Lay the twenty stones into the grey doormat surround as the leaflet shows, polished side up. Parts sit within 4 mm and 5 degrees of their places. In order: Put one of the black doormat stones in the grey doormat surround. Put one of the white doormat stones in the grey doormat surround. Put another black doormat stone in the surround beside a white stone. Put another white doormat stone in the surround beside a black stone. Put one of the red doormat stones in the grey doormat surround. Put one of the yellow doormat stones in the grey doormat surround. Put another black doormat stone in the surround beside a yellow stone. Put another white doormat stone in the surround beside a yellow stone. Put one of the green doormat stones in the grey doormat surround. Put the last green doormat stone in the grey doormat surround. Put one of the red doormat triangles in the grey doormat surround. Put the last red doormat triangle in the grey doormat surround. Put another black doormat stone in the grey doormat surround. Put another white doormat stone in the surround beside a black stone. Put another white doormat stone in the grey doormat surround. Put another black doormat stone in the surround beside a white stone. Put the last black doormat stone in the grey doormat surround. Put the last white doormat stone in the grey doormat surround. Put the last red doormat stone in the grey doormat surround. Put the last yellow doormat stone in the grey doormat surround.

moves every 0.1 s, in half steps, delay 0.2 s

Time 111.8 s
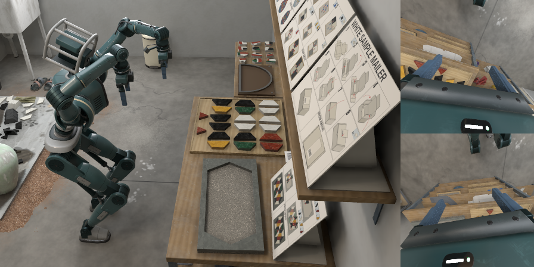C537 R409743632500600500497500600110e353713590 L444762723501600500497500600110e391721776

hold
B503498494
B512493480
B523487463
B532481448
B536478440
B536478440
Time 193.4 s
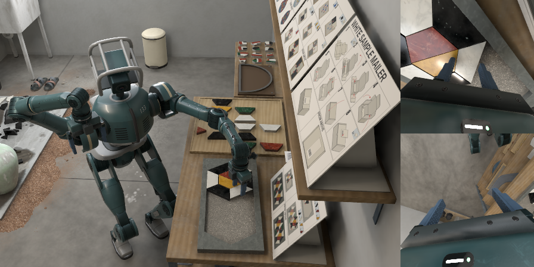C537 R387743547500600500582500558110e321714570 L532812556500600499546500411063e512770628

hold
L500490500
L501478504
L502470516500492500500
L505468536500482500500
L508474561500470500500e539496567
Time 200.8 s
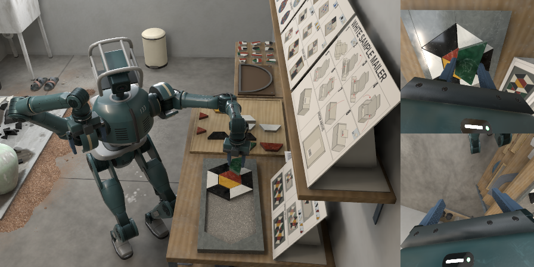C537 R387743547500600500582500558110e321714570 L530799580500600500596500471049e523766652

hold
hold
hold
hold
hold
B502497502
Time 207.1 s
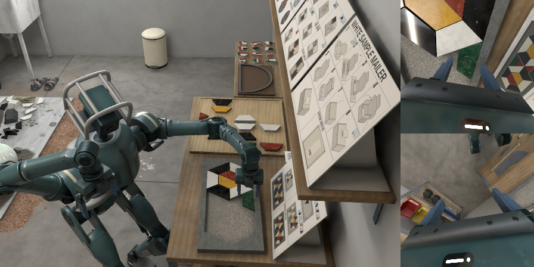C537 R413743472500600501560500580110e343714475 L541806547501600500599499488064e511769615

L503492611500560502500e484496595
L502496621502566502500
L502498623500566500500
L504500623500566502500
L504500623502568502500
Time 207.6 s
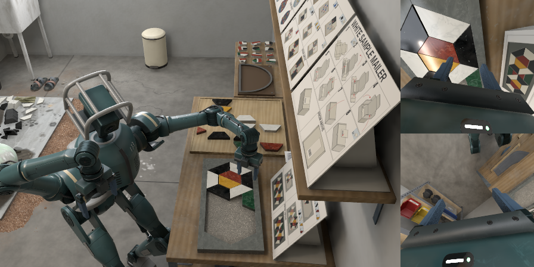C537 R413743472500600501560499580110e343714475 L542803575501600500580499440064e505770641

L504500621502568500500
L502502621500568500500
L502506619500566502500
L503508611502560502500
L504512594502552502500
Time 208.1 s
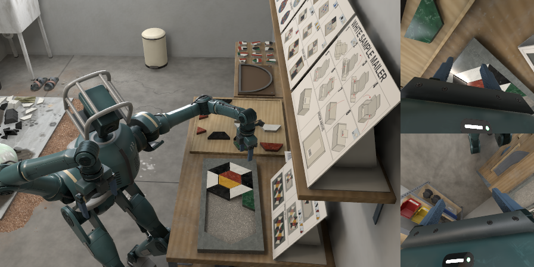C537 R413743472500600501560499580110e343714475 L543804609500600499529499404064e492771663

L504518576500544500500
L501520554500532500500
L500516534500520500500
L500512518500510500500
hold
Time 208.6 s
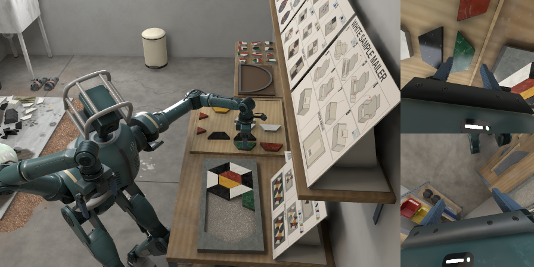C537 R413743473500600501560500580110e343714475 L544808629500600500490500400064e484771671

hold
hold
L502516500
L504532499
L502528500
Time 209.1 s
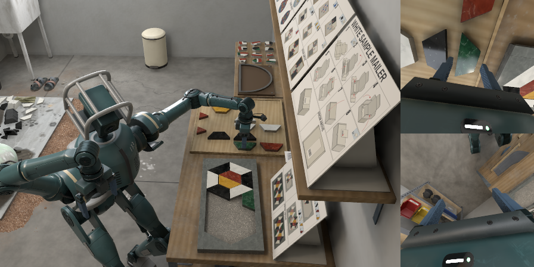C537 R413743472500600501560500580110e343714475 L544810631500600500486500401064e483771672

L500514500
hold
hold
hold
L500500500500502500460
L500500500500502500460
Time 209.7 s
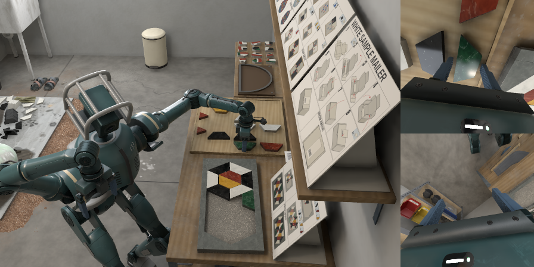C537 R413743472500600501560500580110e343714475 L544814631500600500486500401064e482771673

L500500500500500500460
L500500500500500500460
L500500500500500500490
L500500500500500500490
L500492500500500500490
L500476500
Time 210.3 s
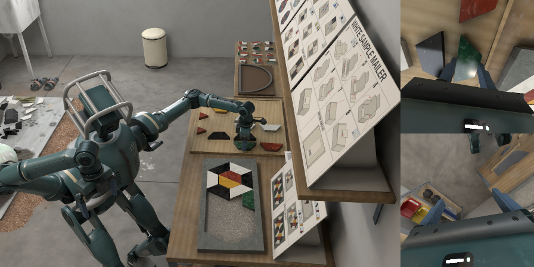C537 R413743472500600501560500580110e343714475 L544814631500600500485500401049e482771673

L497462490500494500500
L491458477502486500500
L480464454502476500500
L468474430500464500500
L460484409500452500500
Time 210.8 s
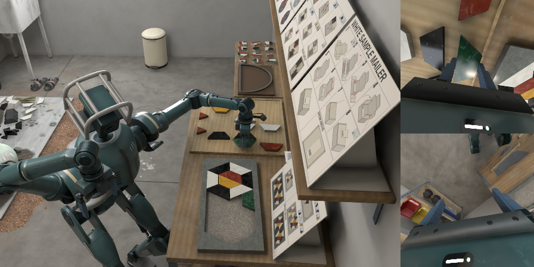C537 R413743472500600500560500580110e343714475 L543807628500600500493500400049e484771672

L451492389500440500500
Re500500500 L444496380500434500500e541494456
L444498378500432500500
L443498376498432500500
L443500376498432500500
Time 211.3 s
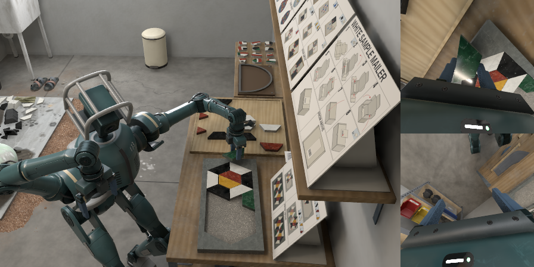C537 R413743472500600500560500580110e343714475 L528803597500600501549501413049e495770660

L444500378500432500500e548492417
L446502378500432500500e546490403
L448504382498434498500e537492402
L449508390498438500500e529494401
L457508405500446500500e521494413
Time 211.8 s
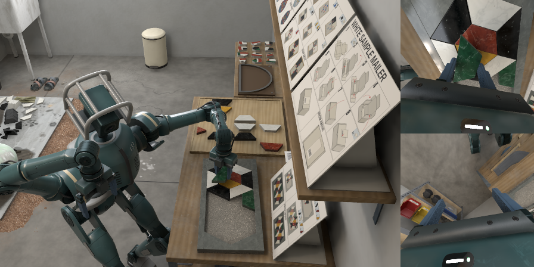C537 R413743472500600500560500580110e343714475 L513804563500600501591500458049e507769636

L466512424500456500500
L475514445498468500500
L483514466498480500500
L492508483500490500500
L497504494500496500500
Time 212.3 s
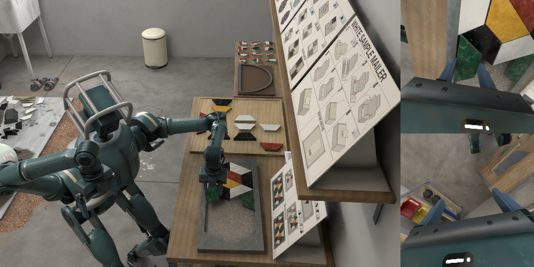C537 R413743472500600500560500580110e343714475 L504807545500600500600500492049e510768619

hold
hold
hold
L502500500
L502504500
L500508500
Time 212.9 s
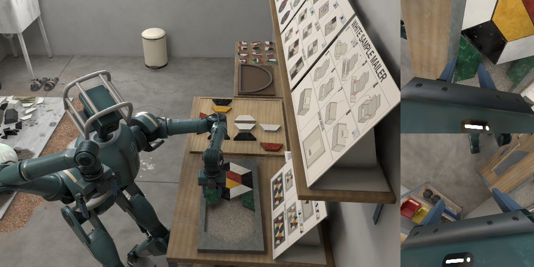C537 R413743472500600501560500580110e343714475 L504808544500600500600500495049e511769617

L500510500
L500510500
L500508500
L500506502
L497504506
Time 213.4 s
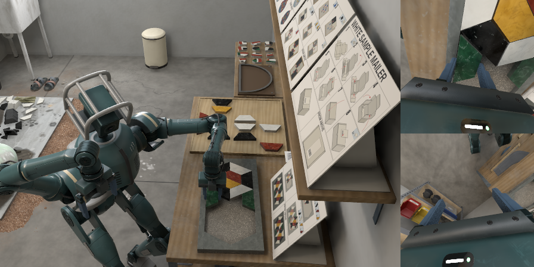C537 R413743472500600501560500580110e343714475 L504811543500600500600500495049e511770617

L497502506
L497502506
hold
hold
hold
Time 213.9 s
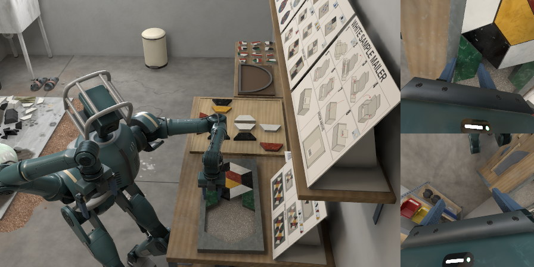C537 R413743472500600501560500580110e343714475 L503812545500600500600500495049e511771619

hold
hold
L498500502
hold
L498500502500500500500
hold
hold
L498500500500500500515
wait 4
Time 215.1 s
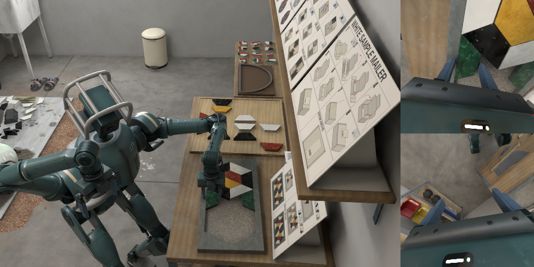C537 R413743472500600501560500580110e343714475 L503812545500600500600500494063e511771619

hold
L500494500
L500484500
L501472510500494500500
L503468526500486500500
L504472548500472500500
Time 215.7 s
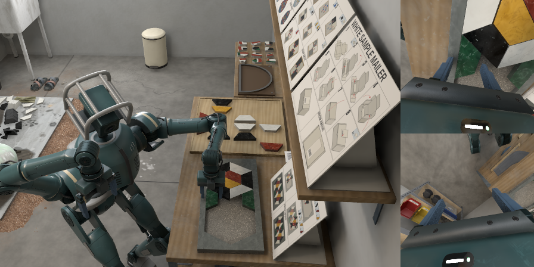C537 R413743472500600501560500580110e343714475 L503809546500600500600500496064e511770619

L505478572500456500500
L507486596500444500500
L506492618502432500500
L505496628502424500500
L503498631500424500500
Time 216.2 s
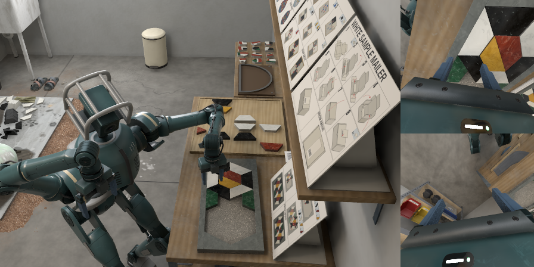C537 R413743472500600501560499580110e343714475 L505804568500600500592500540064e505769641

L501500631500424500500
L499498631502422500500
L499498631502422502500
L497500632502424502500
L495500632502424500500e389514575
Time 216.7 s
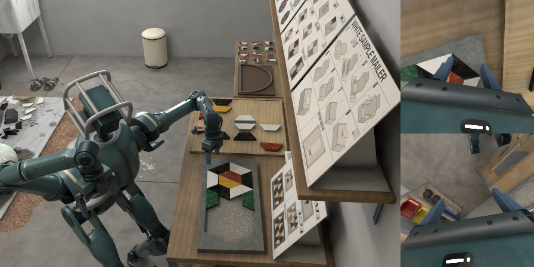C537 R413743472500600501560499580110e343714475 L505803604500600500540500591064e483771673

L491500630502424500500e381508562
Re502496500 L489500631500424500500e373482549
L489500631502424500500e372450535
L487498631502424500500e377428516
L487496629502424498500e390438505
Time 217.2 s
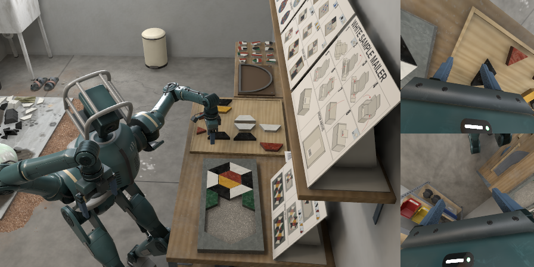C537 R413743473500600501560500580110e343714475 L503804640499600500469500595064e449767689

L485498631502424498500e411464498
L483502629502424500500e431482495
L480504626502426500500e447494495
L479508616502430500500e459498495
L481514601502440500500e471506498
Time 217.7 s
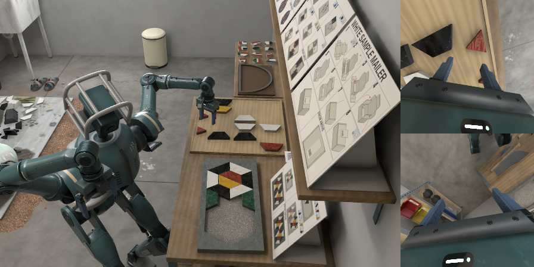C537 R413743472500600501560499580110e343714475 L499804676500600500413500550064e425758689

L486518580502452500500e484514500
L491518556500466498500
L493518535500480500500
L496512519502490500500
hold
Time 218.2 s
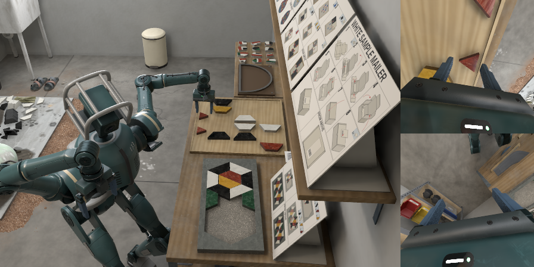C537 R413743472500600501560500580110e343714475 L495808695500600500401500512064e421760688

hold
L500500500
hold
L500510498
L499528496
L500534498498498500500
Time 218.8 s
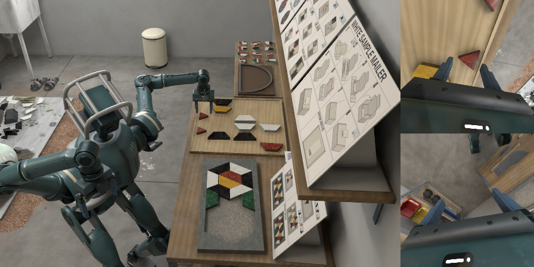C537 R413743472500600501560500580110e343714475 L495810696500600500400500510064e420760688

L500522500
L500508500500500500500
L500502498
hold
hold
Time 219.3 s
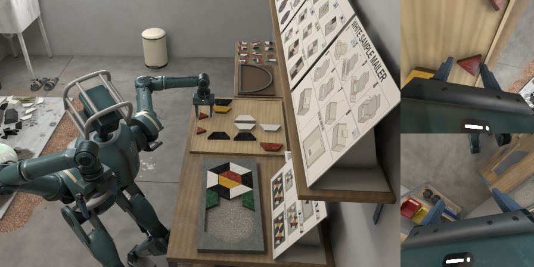C537 R413743472500600501560500580110e343714475 L495815696500600500400500509064e420762688

L500500500500500500460
L500500500500500500460
L500500500500500500460
L500500500500500500460
L500500500500500500490
L500500500500500500490
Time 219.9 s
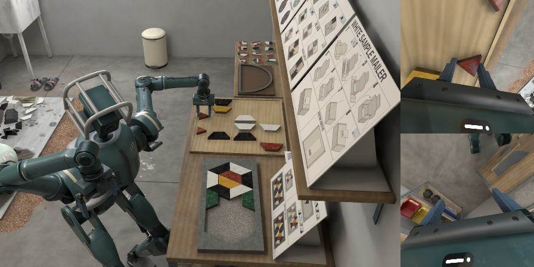C537 R413743472500600501560500580110e343714475 L495815696500600500400500509048e420762688

L500498500500500500490
L500484500
L502468498500502500500
L504460483500510500500
L507462465500520500500
L514470438500536500500
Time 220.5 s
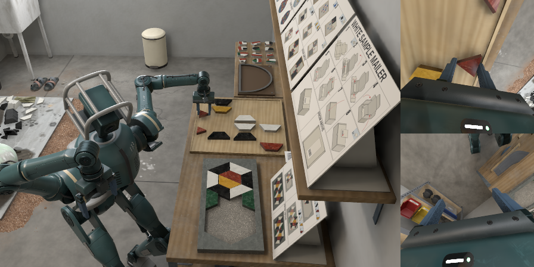C537 R413743472500600500560500580110e343714475 L495809694500600500401500512048e420760688

L519480415500550502500
L524490392500562502500e539510507
L528496375498572500500
L531498369498576500500
L529500367498578502500
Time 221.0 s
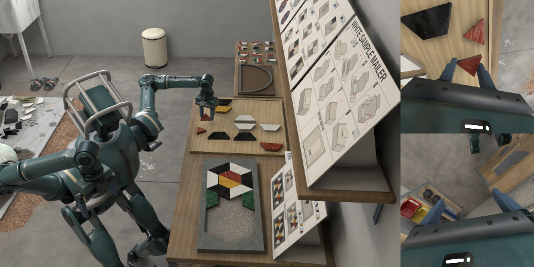C537 R413743472500600500560500580110e343714475 L501804669500600501419500559048e429760689

L529502369498578502500
L529502369498576500500e609518486
L529502367498576500500e622528474
L531500369498576500500
L531500369498576500500
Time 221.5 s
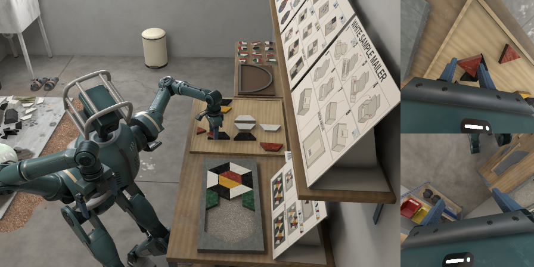C537 R413743472500600500560500580110e343714475 L508804633500600501480499598048e458764686

L529500369498576500500
L529502367500576500500
L529502367500576500500
L529502367498576500500e596532386
L529500367498576500500e579512383
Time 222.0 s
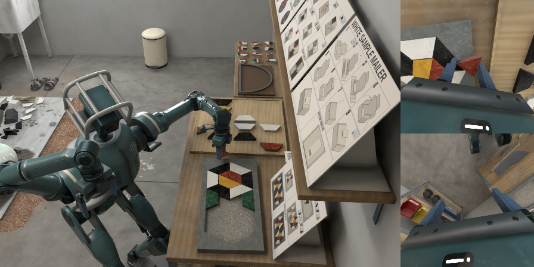C537 R413743472500600500560500580110e343714475 L516804596499600501551500586048e492774663

L529502367498578500500e565488382
L529504369498576500500e550472390
L528504377498572498500e538476392
L525508388498566498500e527490398
L522514406498554498500e517500413
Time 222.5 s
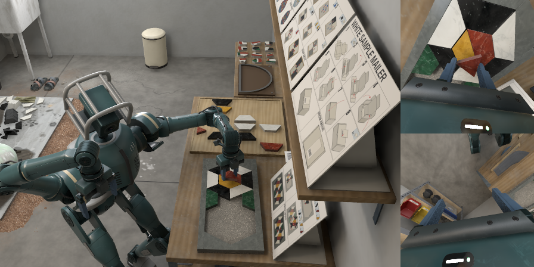C537 R413743472500600500560500580110e343714475 L523804564499600501593501537048e507773637

L517516429498542498500e509502434
L512514454498528500500e504502457
L507512473500516500500e503502475
L502508488e501500490
hold
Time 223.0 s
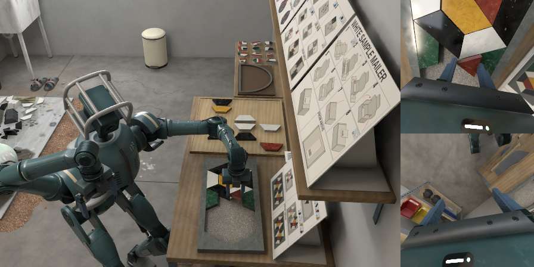C537 R413743472500600500560500580110e343714475 L527808544499600500600501496048e511772615

hold
hold
L502502502498500498500
L502504502496500499500
L500506502496500499500
L500508500
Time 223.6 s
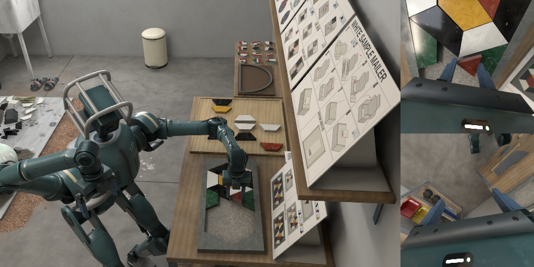C537 R413743472500600501560500580110e343714475 L528809543501600499600499495048e511773615

L500508500
L500508500
L502508502
L503506504
L503504506
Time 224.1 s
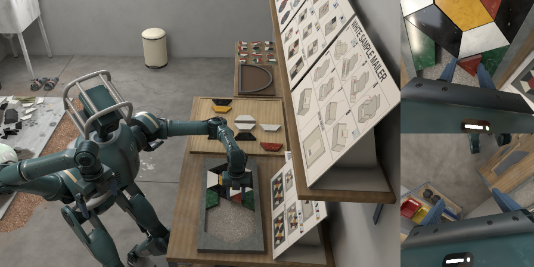C537 R413743472500600501560500580110e343714475 L528811543501600498600499495048e511774616

L503502506
hold
hold
hold
L500500500500500500516
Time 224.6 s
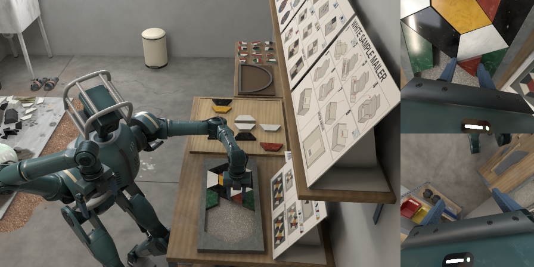C537 R413743472500600501560500580110e343714475 L529812544501600498600499495048e511774617

hold
hold
hold
L500494500
L500484500
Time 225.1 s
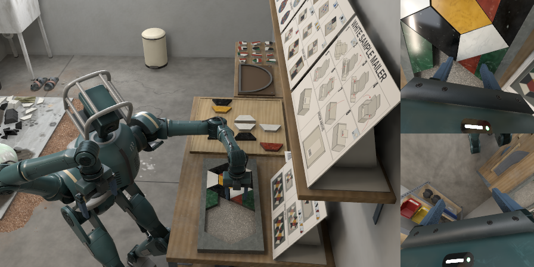C537 R413743472500600501560500580110e343714475 L529812544501600498600499495064e511774617

L497474508
L491470525
L486472548
L479480571
L470488593
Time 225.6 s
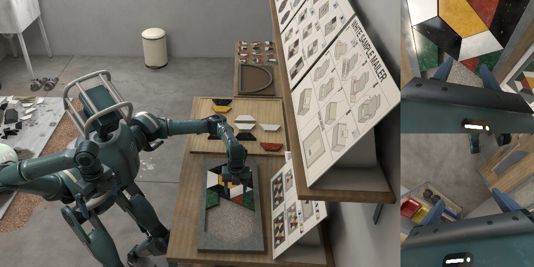C537 R413743472500600501560500580110e343714475 L527806550501600498600499495064e510772622

L465494614502502502500
L462496626
L459498629
L459500629
L460500626502502502500
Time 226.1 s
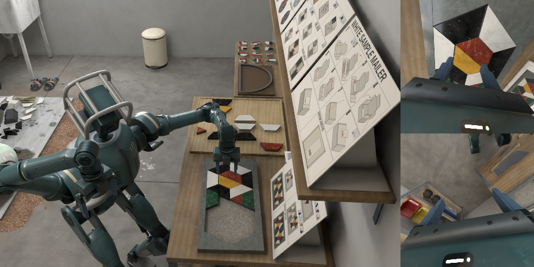C537 R413743472500600501560499580110e343714475 L518804580501600498600499494064e500772651

L460500626
L460500628502502502500
L460498628e379494589
L460498628502502502500e372502571
L460502626e361492559
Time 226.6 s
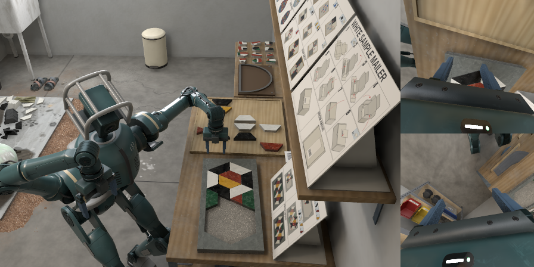C537 R413743472500600501560499580110e343714475 L507804616501600499600499493064e472770680

L458504627500502502500e348464542
L462504622502502502500e356448523
L465504616e374464509
L469510601
L475518582
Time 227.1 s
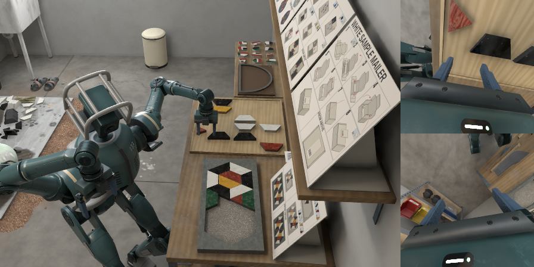C537 R413743472500600501560500580110e343714475 L496805649500600500600500491064e434762690

L483520557
L489516536502502500500
L494512519
hold
hold
